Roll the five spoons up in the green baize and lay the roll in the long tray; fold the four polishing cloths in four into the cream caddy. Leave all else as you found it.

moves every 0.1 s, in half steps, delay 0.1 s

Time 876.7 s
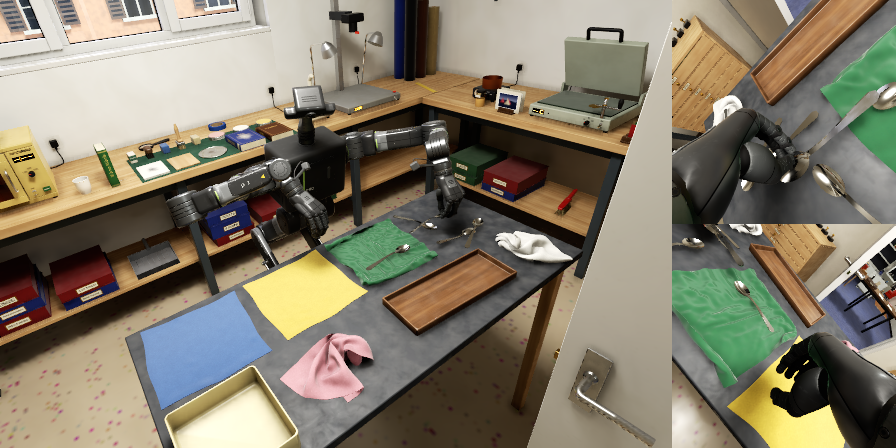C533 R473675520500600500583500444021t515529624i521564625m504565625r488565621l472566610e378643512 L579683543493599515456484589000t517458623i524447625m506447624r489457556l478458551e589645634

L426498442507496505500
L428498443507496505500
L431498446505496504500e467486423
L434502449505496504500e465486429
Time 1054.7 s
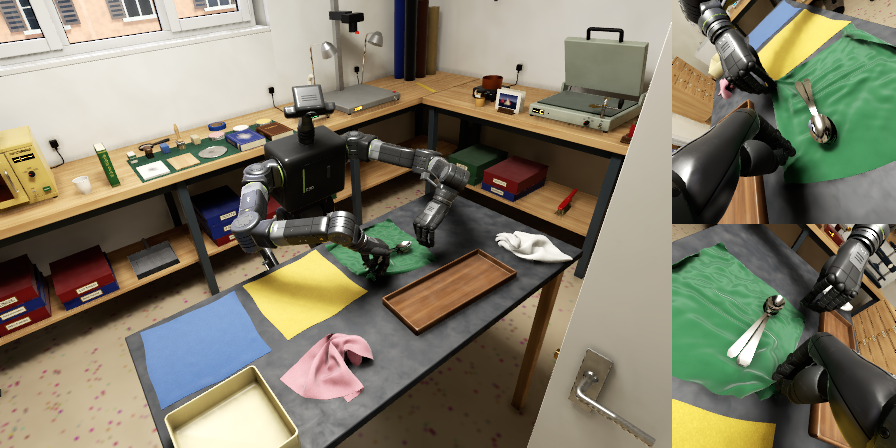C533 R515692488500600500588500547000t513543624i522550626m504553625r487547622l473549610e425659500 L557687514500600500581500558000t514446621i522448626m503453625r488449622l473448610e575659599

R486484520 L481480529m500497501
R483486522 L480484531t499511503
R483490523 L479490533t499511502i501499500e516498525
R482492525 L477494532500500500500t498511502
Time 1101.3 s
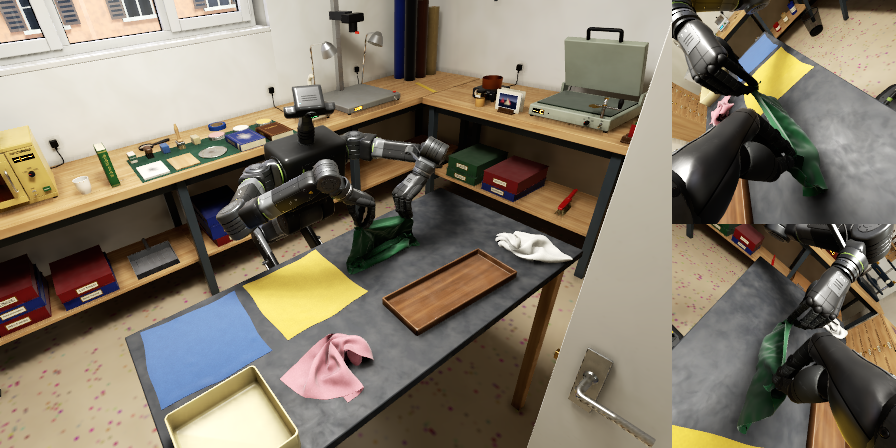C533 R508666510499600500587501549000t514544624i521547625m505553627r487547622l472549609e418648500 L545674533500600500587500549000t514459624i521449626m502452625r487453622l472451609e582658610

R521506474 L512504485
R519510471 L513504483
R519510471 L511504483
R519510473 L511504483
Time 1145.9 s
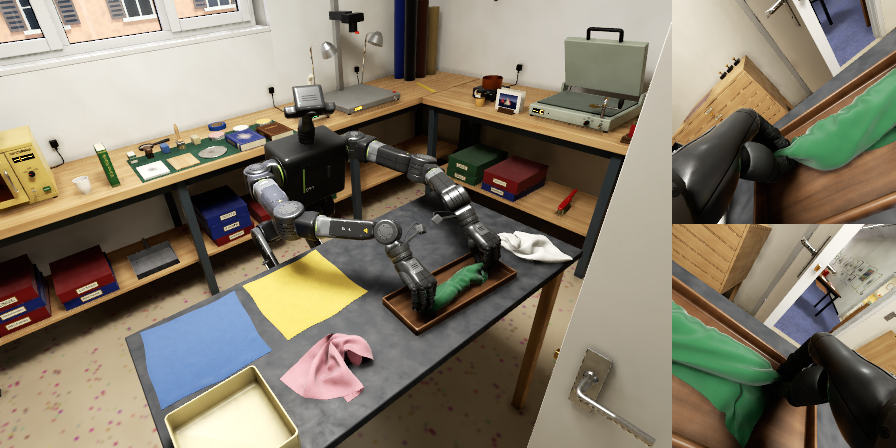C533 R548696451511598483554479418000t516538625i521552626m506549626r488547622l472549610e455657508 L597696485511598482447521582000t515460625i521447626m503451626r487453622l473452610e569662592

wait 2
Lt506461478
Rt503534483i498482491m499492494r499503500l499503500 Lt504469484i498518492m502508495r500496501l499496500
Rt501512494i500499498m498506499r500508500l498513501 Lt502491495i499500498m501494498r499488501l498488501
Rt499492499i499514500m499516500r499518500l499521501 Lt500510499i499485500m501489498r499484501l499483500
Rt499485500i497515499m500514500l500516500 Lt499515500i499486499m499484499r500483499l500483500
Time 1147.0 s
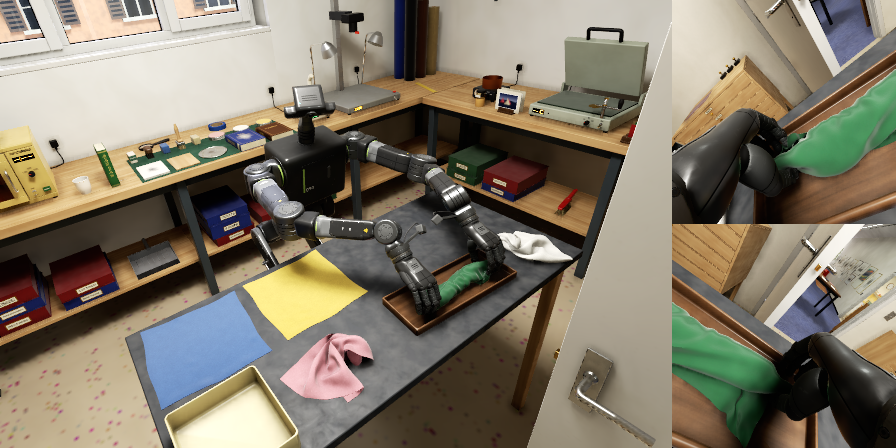C533 R548696451511598483554479418031t515524624i521570625m504569625r488566622l472570610e455657508 L597696485511598483447521582031t515476624i521430625m504430625r488432621l472430609e569662592

Rt500502501i500498501 Lt500499500
Ri500499500m500499500
Rt500501500
hold
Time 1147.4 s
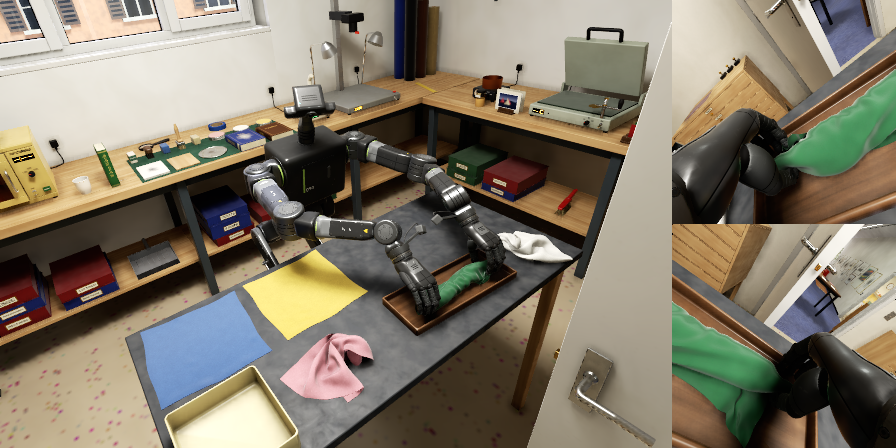C533 R548696451511598483554480418028t515525625i521568625m504569625r488569622l473571610e455657508 L597696485511598482447521582029t515475624i521432625m504431625r488431621l472429609e569662592

hold
hold
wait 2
R497494503 L499496504
R497492501 L499492504
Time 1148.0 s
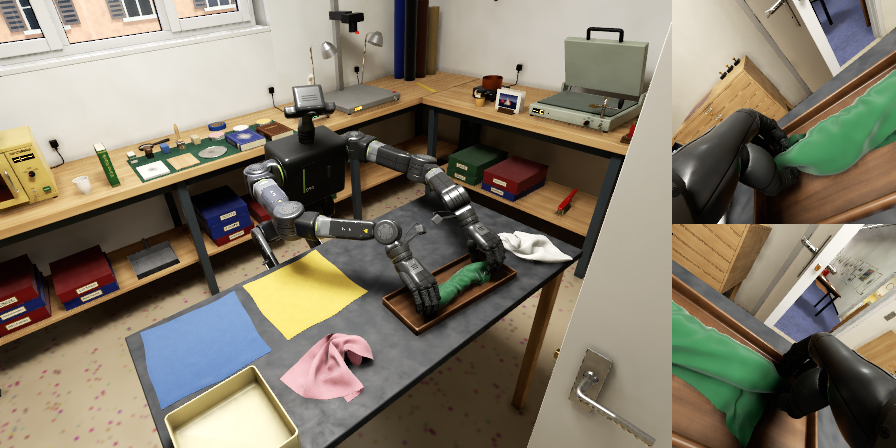C533 R548696451511598483554480418028t515526624i521568625m504568625r488569622l473571610e455657508 L597696485511598483447521582028t515475624i521432625m504431625r488431621l472429609e569662592

R496488500 L500488504
R496484500 L500482506
R493480502e500486500 L500480506
R493476502 L500476506
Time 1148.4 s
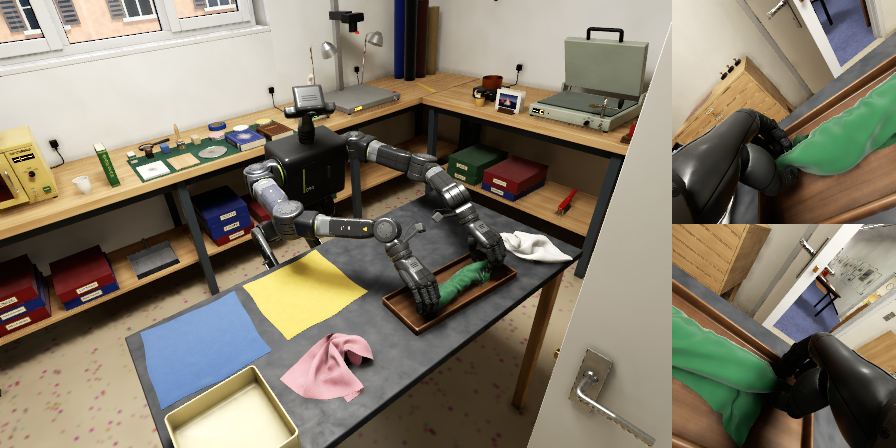C533 R548694451511598483554480418028t515526624i521568625m504568625r488569622l473571610e454655508 L597693485511598482447521582028t515475624i521432625m504431625r488431621l472429609e569660593

R493474502 L502476507
R491474501 L503474510
R485474505502500501500 L500474517502498501500
R475472510502498501500 L498470527e515484516
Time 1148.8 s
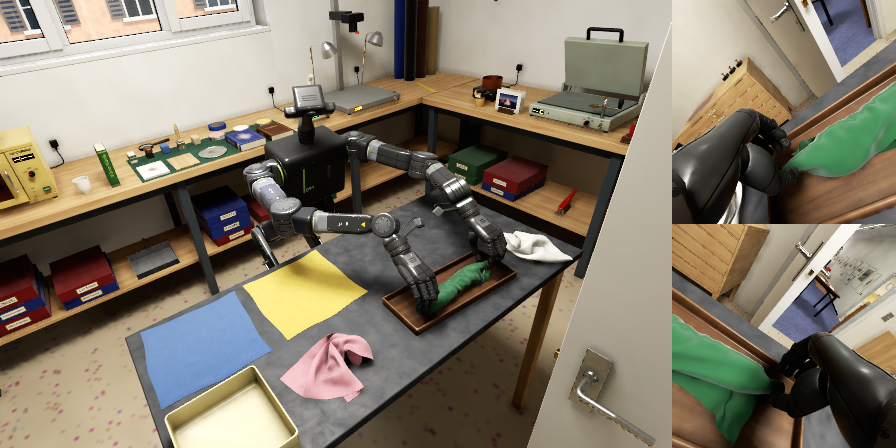C533 R546689451511598483554480418028t515526624i521568625m504568625r488569622l473571610e453653507 L598689487511598483447520582028t515475624i521432625m504431625r488431621l472429609e570659594

R463468518502498501500 L492468538502498501500e524484528
R453466523504498501500 L491468548504498501500e527486536
R446466529503496503500 L488468555503496503500
R444468530505496504500 L489466558505496504500
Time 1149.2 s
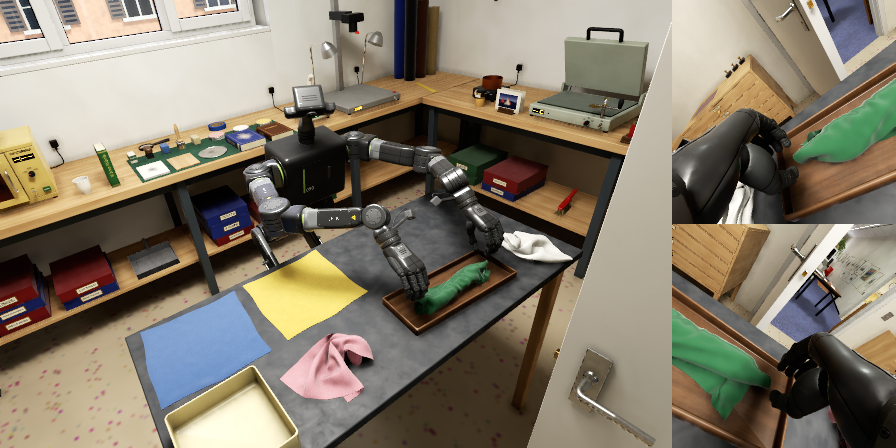C533 R538683455510598485555482419028t515526624i521568625m504568625r488569622l473571610e443650503 L597683496511598485445519581028t515475624i521432625m504431625r488431621l472429609e576656601

R444468530505496504500 L488468560505496504500
R444468530505496504500 L486468559505498504500
R439468532505496504500e443482491 L485470563505498504500
R435472535507498505500e443482493 L484472565507498505500
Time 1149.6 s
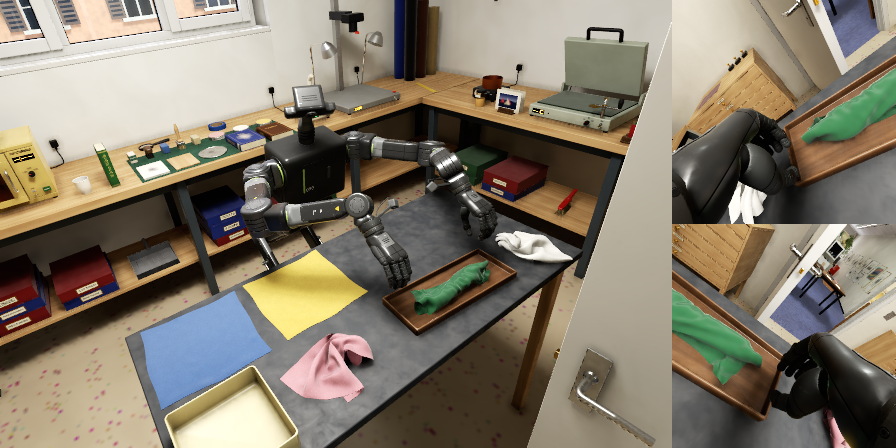C533 R528678460509599487558485420028t515526624i521568625m504568625r488569622l473571610e434648501 L595678506509599487443516581028t515475624i521432625m504431625r488431621l472429609e580654608

R430476538509498505500e440486495 L484474571509498505500
R427482541511498506500e439492496 L481480574511498506500
R422482541510500508500 L481484578510500508500
R422484543510500508500 L479486578510500508500
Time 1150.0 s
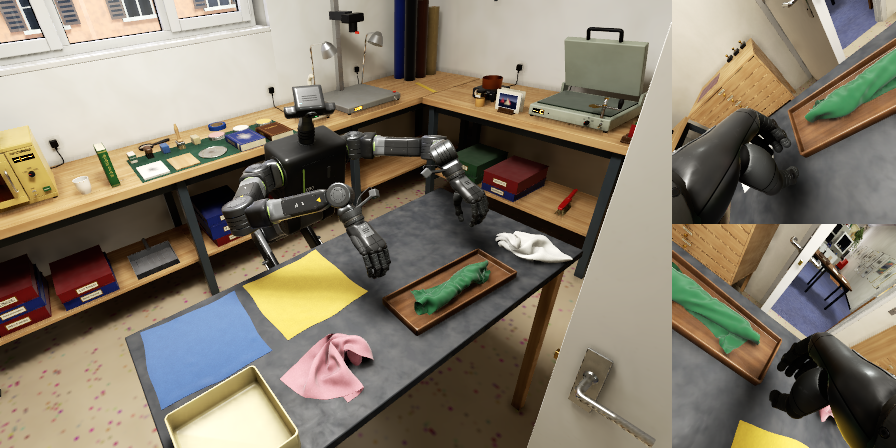C533 R514674468506600493559491420028t515526624i521568625m504568625r488569622l473571610e421646500 L592674520506600493441509580028t515475624i521432625m504431625r488431621l472429609e584653617

R424486542510500508500 L481488574510500508500
R433488537511500506500 L482488564511500506500
R452490527507500505500 L488490549509500505500e508490531
R468494518505500504500 L492494533
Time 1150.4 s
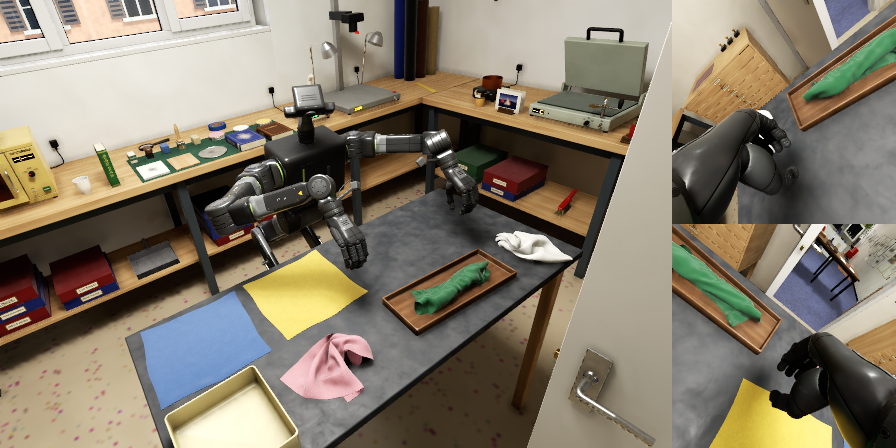C533 R500672476501600499559498419028t515525624i521568625m504568625r488569622l473571610e409645501 L588672534502600499441502581028t515475624i521432625m504431625r488431621l472429609e588652626

R483496511 L496496518
hold
hold
hold
B500498500
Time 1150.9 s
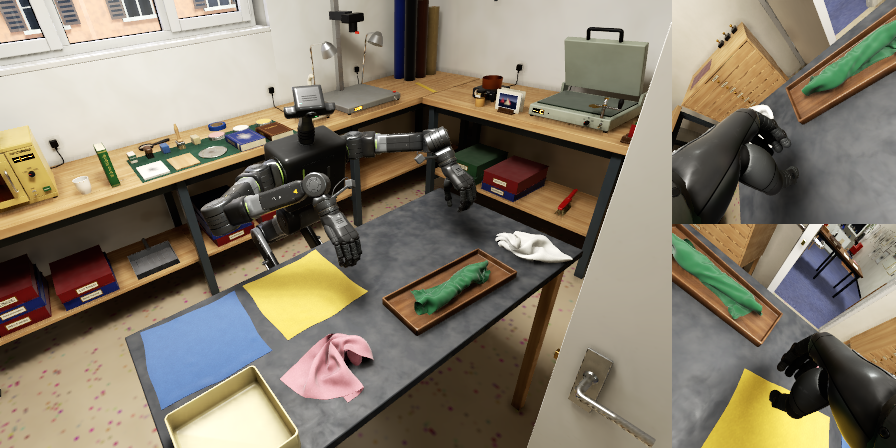C533 R497672477500600500559500419028t515526624i521568625m504568625r488569622l473571610e406645501 L587671536501600500441500581028t515475624i521432625m504431625r488431621l472429609e588651629

B500492500
B500482500
B500471500
B500461500
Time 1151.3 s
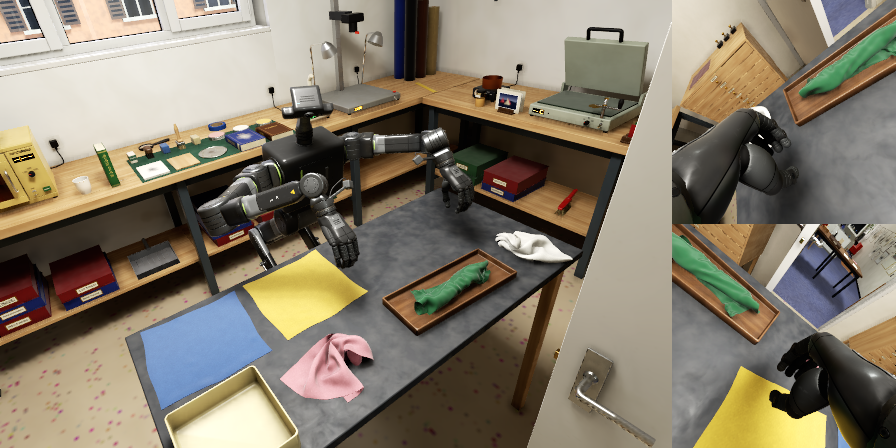C533 R494671475499600500559500419028t515526624i521568625m504568625r488569622l473571610e403645499 L584672534500600500441500581028t515475624i521432625m504431625r488431621l472429609e585651627

B500453500
B501446500
B501440500
L499498502 B500437500
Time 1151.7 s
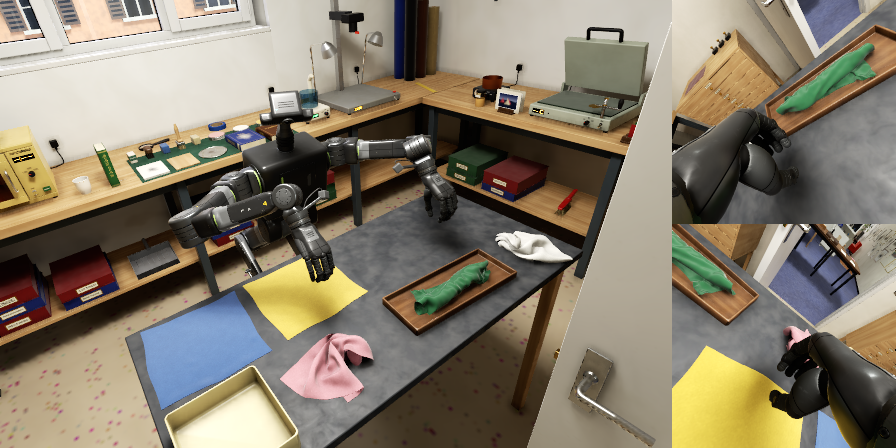C533 R476672461500600500559500419028t515525624i521568625m504568625r488569622l473571610e387645487 L566671521501600500441500581028t515475624i521432625m504431625r488431621l472429609e569651615

B500435499
B500435499
B501438500
B501441500
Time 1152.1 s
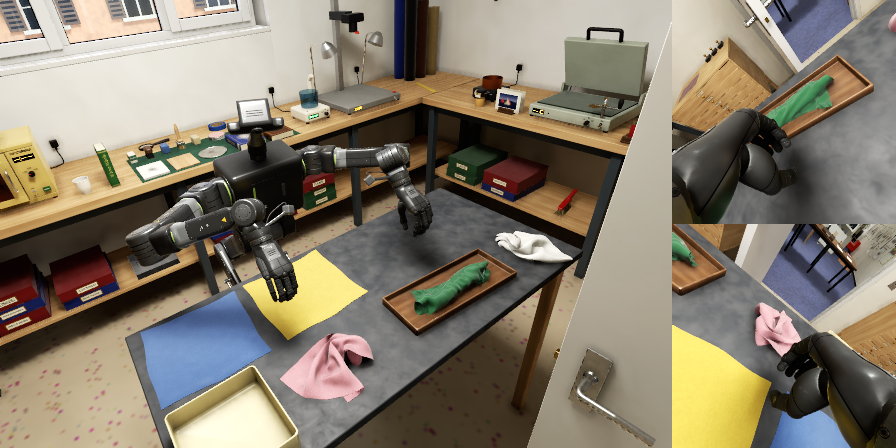C533 R453672444500600500559500419028t515525624i521568625m504568625r488569622l473571610e365645471 L543671504501600500441500581028t515475624i521432625m504431625r488431621l472429609e547651599

B500447500
B500455500
B500463500
L504498506499500502500 B500472500
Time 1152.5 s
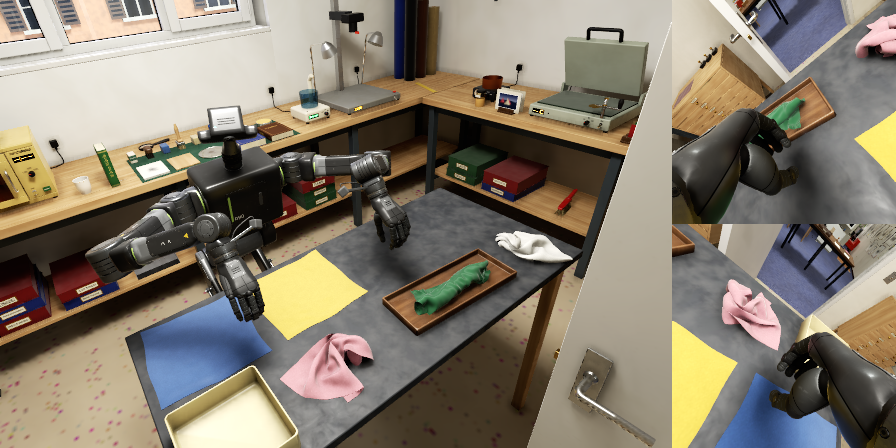C533 R435672431500600500559500419028t515525624i521568625m504568625r488569622l473571610e346645457 L525671490501600500441500581028t515475624i521432625m504431625r488431621l472429609e528651585

B500483500
hold
hold
hold
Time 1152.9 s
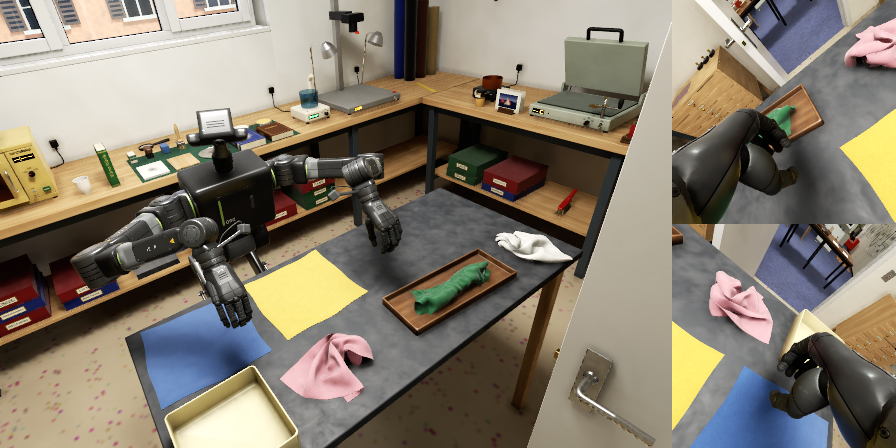C533 R430672428500600500559500419028t515525624i521568625m504568625r488569622l473571610e340645452 L520671487500600500441500581028t515475624i521432625m504431625r488431621l472429609e522651580

hold
hold
hold
hold
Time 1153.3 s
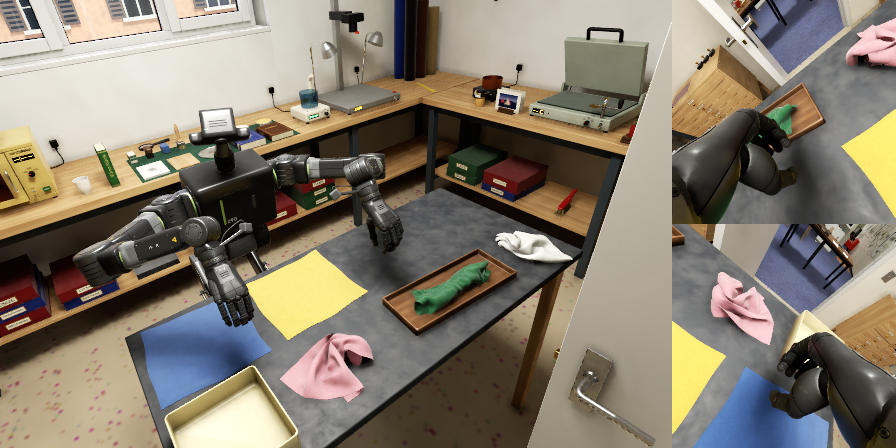C533 R431672428500600500559500419028t515526624i521568625m504568625r488569622l473571610e340645452 L521671487500600500441500581028t515475624i521432625m504431625r488431621l472429609e522651580

hold
Rt500499500i500501500m500501500r500501500l500501500 L499498504t500501500i500499500m500499500r500499500l500499500
R498502510t500498500m500502500 L492502505i500498500
R499508519 L479508509
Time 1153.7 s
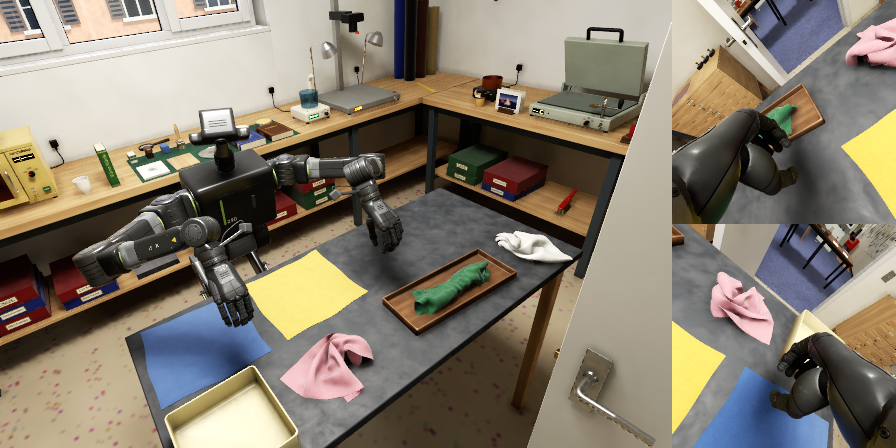C533 R431672428500600500559500419029t515525624i521569625m504569625r488569622l473571610e340645452 L521671487500600500441500581029t515475624i521431625m504431625r488431621l472429609e522651580

R502516535i500501500m500501500l500501500 L462518516r500499500
R502524550 L447526523
R504532563 L434534528
R505538572 L423538533
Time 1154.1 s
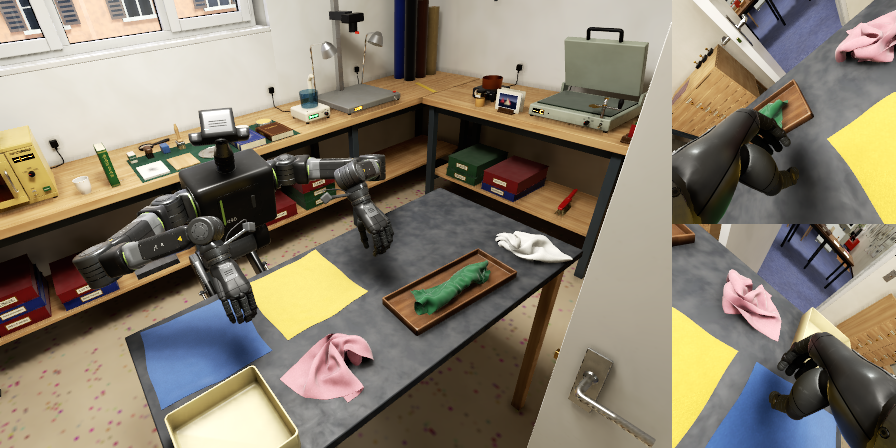C533 R431676435500600500559500419031t515524624i521570625m504570625r488570622l473572610e340646452 L513676490500600500441500581031t515476624i521430625m504430625r488430621l472428609e522652581

R506540575 L419540534
R506540575 L422540532
R505538566 L430540527e501512498
R505538555 L442538523
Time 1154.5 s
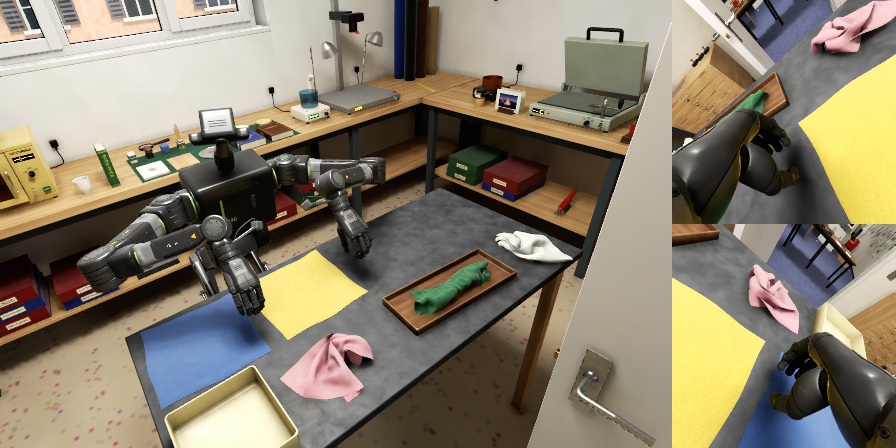C533 R433684450500600500559500419031t515524624i521570625m504570625r488570622l473572610e341649451 L498684497500600500441500581031t515476624i521430625m504430625r488430621l472428609e523656583

R501536543500498500500 L457536518
R501534532e507508498 L467536513
R501534526 L478534509
R502532522 L481532506
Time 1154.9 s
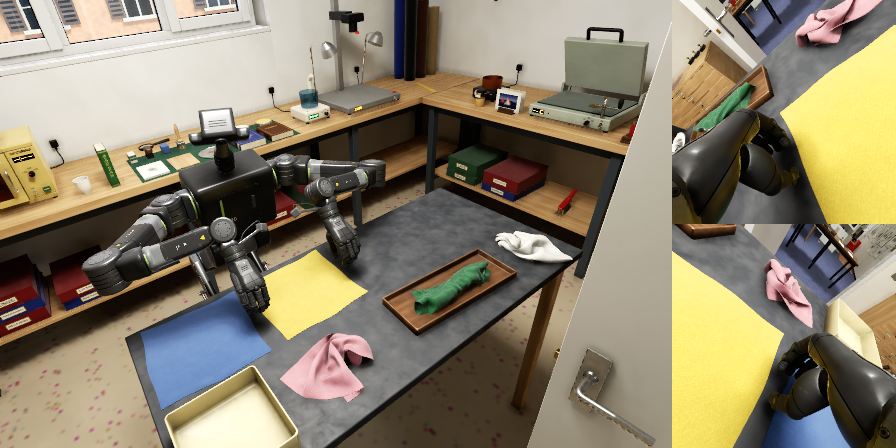C533 R433692458500600500559500419031t515524624i521570625m504570625r488570622l473572610e344651451 L489692500500600500441500581031t515476624i521430625m504430625r488430621l472428609e523660582

R501528520 L485528505
R501524515 L487524506
R500518513 L490516505
R499512508 L492512503
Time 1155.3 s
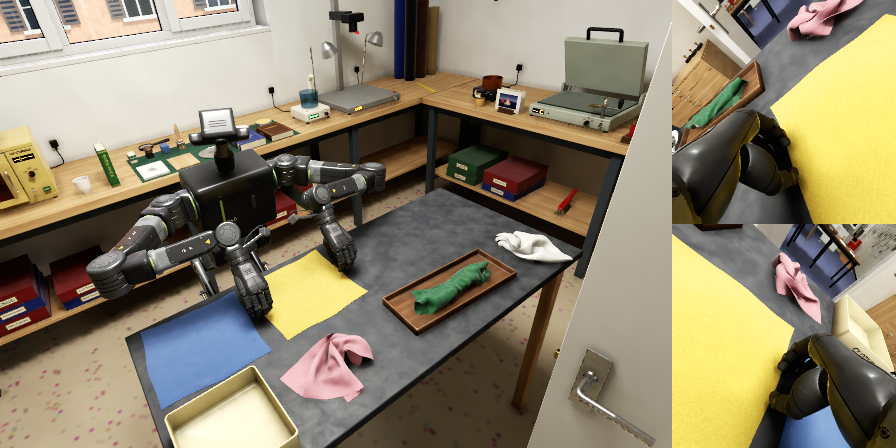C533 R434697461500600500559500419031t515524624i521570625m504570625r488570622l473572610e345654451 L487697501500600500441500581031t515476624i521430625m504430625r488430621l472428609e522662581

hold
hold
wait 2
R499500502 L499500502
R499502502 L499502502
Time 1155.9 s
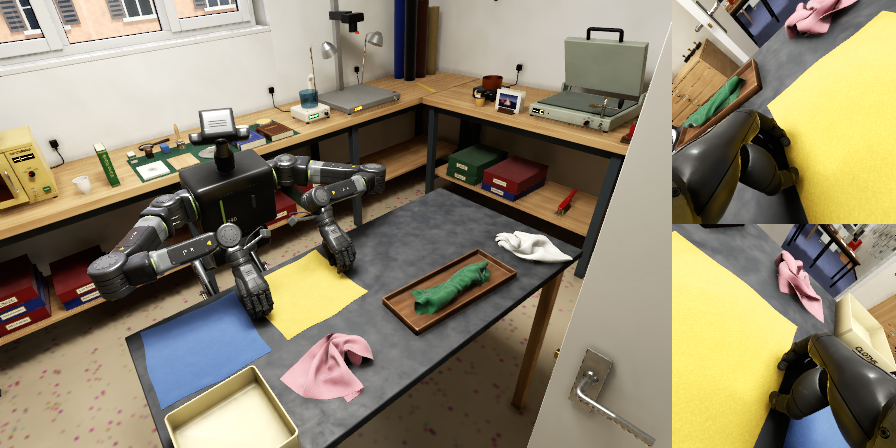C533 R434699461500600500559500420031t515524624i521570625m504570625r488570622l473572610e346654451 L486699501500600500441500581031t515476624i521430625m504430625r488430621l472428609e522663581

R499504502 L499504502
R497504501 L499504502
hold
hold
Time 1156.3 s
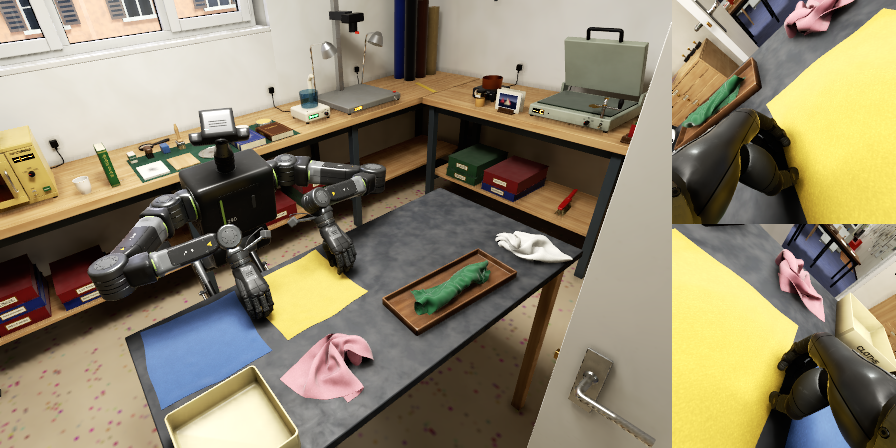C533 R434700461500600500559500420031t515524624i521570625m504570625r488570622l473572610e346655451 L487700501500600500441500581031t515476624i521430625m504430625r488430621l472428609e522663581

L497498501
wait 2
R499498502 L499500502
R499502502 L499502502
R499504502 L499504502
R499504502 L499504502
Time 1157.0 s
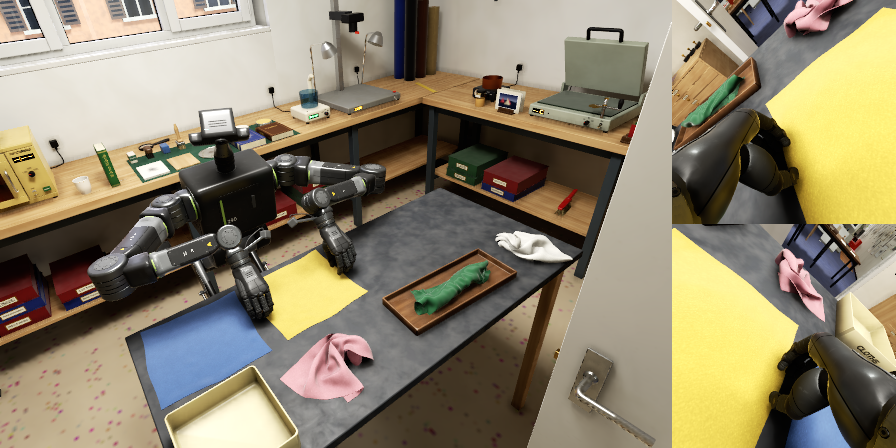C533 R434700461500600500559500419031t515524624i521570625m504570625r488570622l473572610e345655451 L486700501500600500441500581031t515476624i521430625m504430625r488430621l472428609e522664581

R499504502 L499504502
hold
Li501500500
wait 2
Rt500505500i500496500m500495500r500494500l500495500 Lt500496500i500504500m500504500r500505500l500505500
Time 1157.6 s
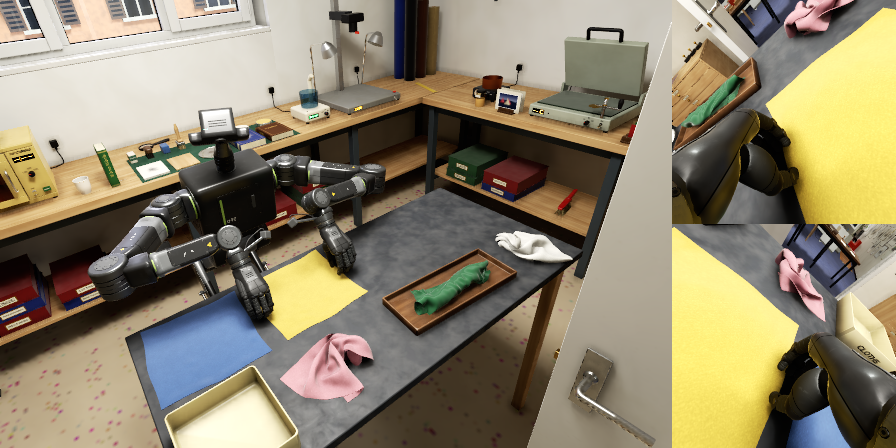C533 R434700461500600500559500419032t515523624i521570625m504570625r488570622l473572610e345656451 L486700501500600500441500581031t515476624i521430625m504430625r488430621l472428609e522664581

hold
Rm500495500r500494500 Lt500496500m500505500l500505500
Rt500505500i500496500m500495500r500494500l500494500 Lt500496500i500504500m500505500r500505500l500505500
Ri500496500m500495500r500494500 Lt500496500i500504500l500505500
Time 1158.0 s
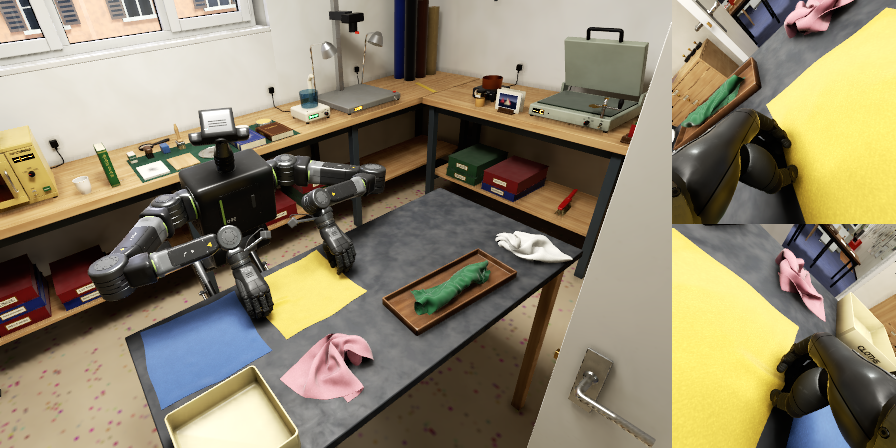C533 R434700461500600500559500420022t514528624i521565625m504564625r488563622l472567610e346656451 L487700501500600500441500581022t515472624i521434625m504436625r488435621l472434609e522664581

Rt501504500m500495500r500494500l500494500 Lt500496500i500504500m500505500r500505500l500505500
R497502501t501504500i500496500m500495500r500494500l500494500 Lt500496500i500504500m500505500r500505500l500505500
Rt501505500i500496500m500495500r500494500l500494500 Lt500496500i500504500m500505500r500505500l500505500
Rt500505500m500495500r500494500l500494500 Lt500496500i500504500m500505500r500505500l500505500
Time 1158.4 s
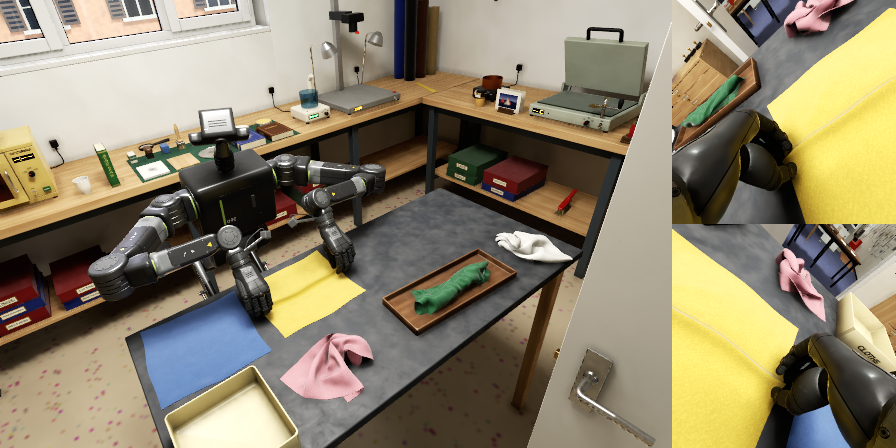C533 R434700461500600500559500420014t515531624i521561625m504559625r488556622l472560610e346655451 L487700501500600500441500581014t515468624i521438625m504441625r488440622l472440609e522664581

Rt500505500i500496500m500495500r500494499l500494500 L497502501500500500500t500496500i500504500m500505500r500505500l501505500
R499504502t500505500i500496500m500495500r500494499l500494500 Lt500496500i500504500m500505500r500505500l501505500
Rt500505500m500495500r500495500l500494499 L499504502t500496500i500504500m500505500r500505500l500505500
Rt500505500i500496500m500495500r500497500 Lt500495500i500504500m500505500r500505500l500505500
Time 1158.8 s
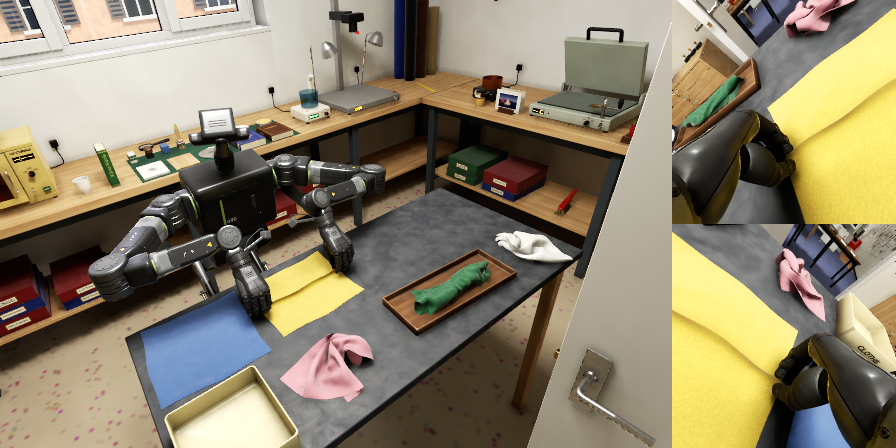C533 R434700461500600500559500420003t515536625i521556625m504553625r488549621l472553610e345656451 L486700501500600500441500581004t515464624i521443625m504446625r488446622l473446609e522664581

R497502501t500506500i500496501m500495500 Lt500495500i500504500m500505500r500505500l500505500
Rt500507500m500495500 Lt500495500i500504500m500505500r500505500
R497504501t500506499i500494499m500499499 L499504502t500496500i500505500r500503500
Rt501511497i500493498m500496498 Lt500498499i500506499
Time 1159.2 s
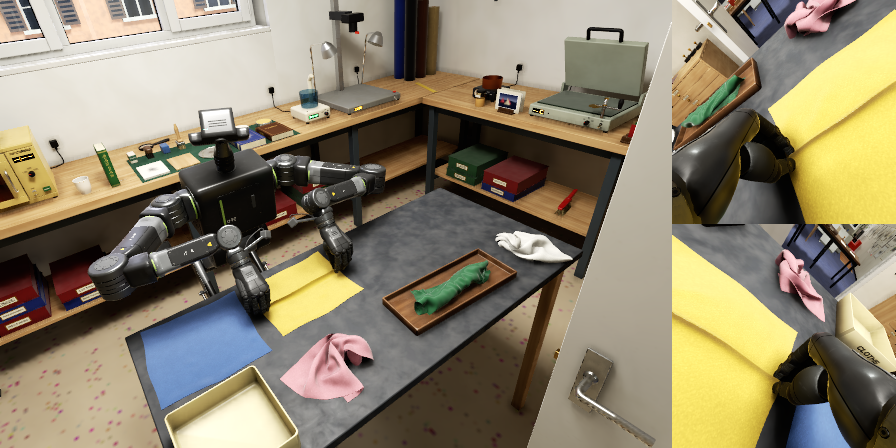C533 R434700461500600500559500420000t514537626i521554627m504551627r488547622l472549609e346655451 L486700501500600499441501581000t515463625i521446626m504450626r487452622l472451609e522664581

Rt503525490i499485494m501492495 L499504504i500507499
Rt504536482i498479491m501487494 Lt501488497i499505498m501504498
R497504501t505540479i498477489m501486493 L499502504t503474491i498511495m501507496
Lt504462483i498516492m501511494
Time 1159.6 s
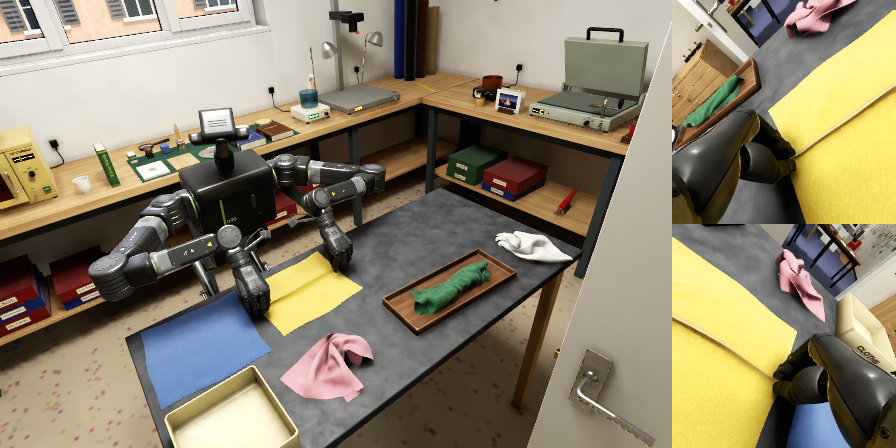C533 R434700461500600500559500420000t515539625i521552626m503550626r488547621l472549609e346655451 L486700501500600500441500581000t514464626i521450626m504451627r487453622l472452609e522664581

L499504502t505459480i498519491m501513493
Lt506460479
R499502502
Lt504462480
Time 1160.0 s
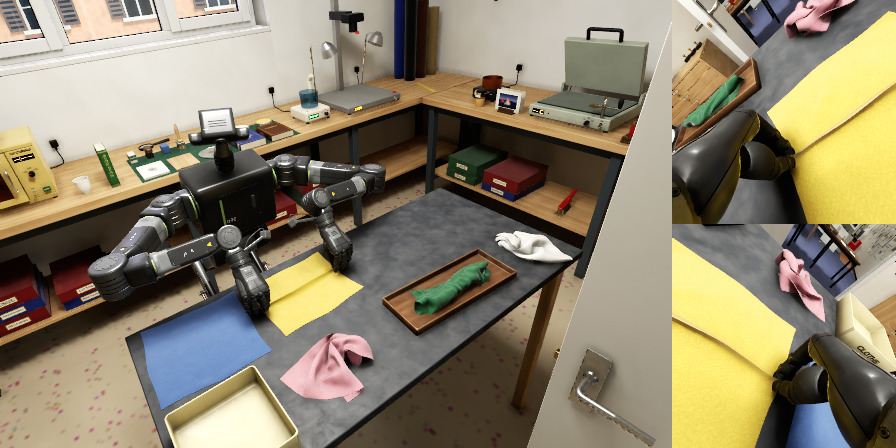C533 R434700461500600500559500420000t516540625i521553626m508550627r488547621l472549609e345655451 L486700501500600500441500581000t516460625i521447626m504453626r487453622l472452609e522664581

Lm501509494
R497504501
hold
hold
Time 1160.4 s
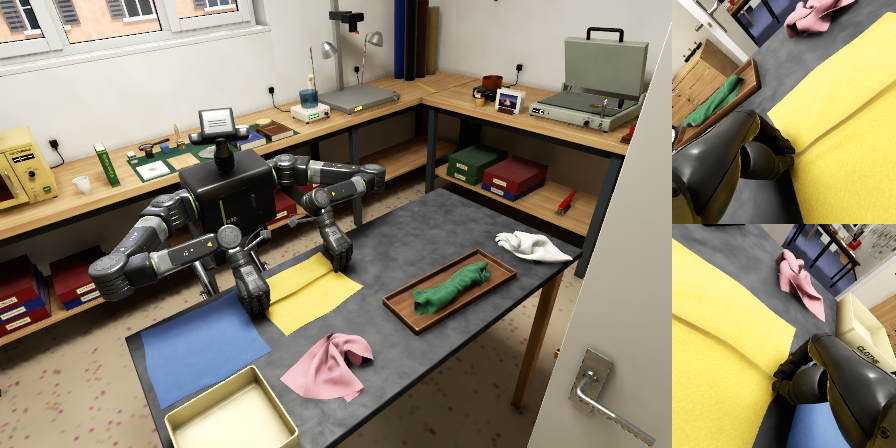C533 R434700461500600500559500420000t516539625i521553626m508550627r488547621l472549609e346655451 L486700501500600499441501581000t515458624i522447627m505459622r487453622l472452609e522664582

hold
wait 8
R497500501 L499500502
R497498501 L497496501
R497490501 L497488501
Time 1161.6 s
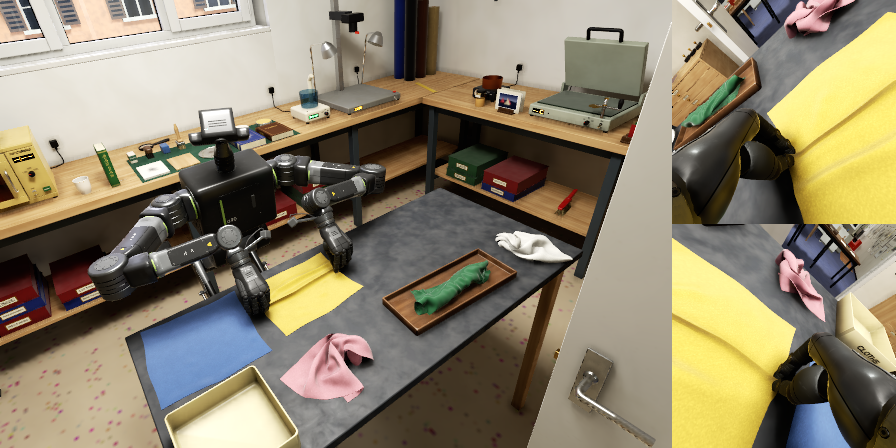C533 R434700461500600500559500420000t516539625i521553626m508550627r488547621l472549609e345655451 L486700501500600500441500581000t515458624i522446627m505458622r487453622l472452609e522664582

R497480503500502500500 L497480503
R496470505 L496470505
R495464507 L495464507
R495458509 L495458509
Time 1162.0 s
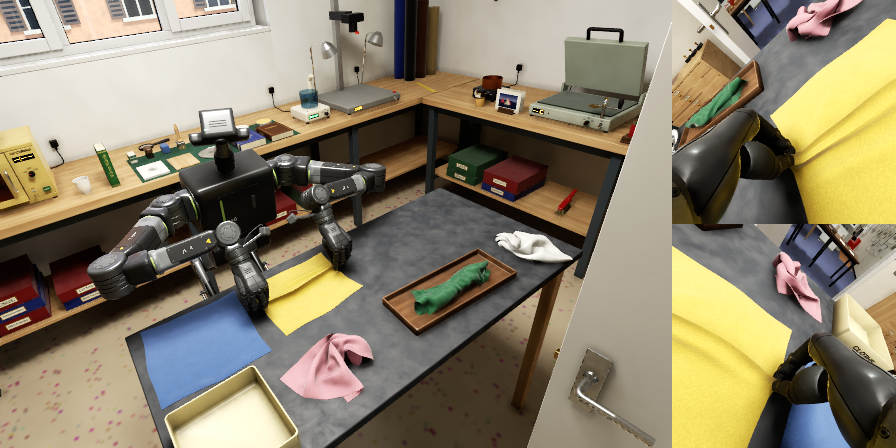C533 R433695462500600500559500419000t516539625i521553626m508550627r488547621l472549609e346653451 L486695501500600500441500581000t515458624i522446627m505458622r487453622l472452609e522662581

R491452512 L494452511502500501500
R490448515 L491446514i497523489
R487442517 L489442513
R487440517e499466504 L488440515
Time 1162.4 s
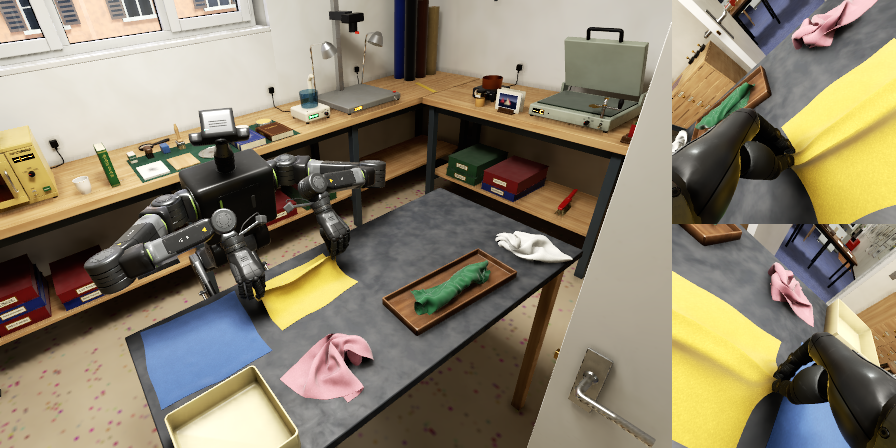C533 R432685464500600500559500419000t516540625i521553626m508550627r488547621l472549609e346649451 L484685503500600500441500581000t515457624i522446627m505458623r487453622l472452609e522657580

R487438517m497487493e496460505 L490440515
R487440517e500464504 L489440517e496460499
R487440517 L488440515e497452501
R487446517m502492495 L489444513e495448502
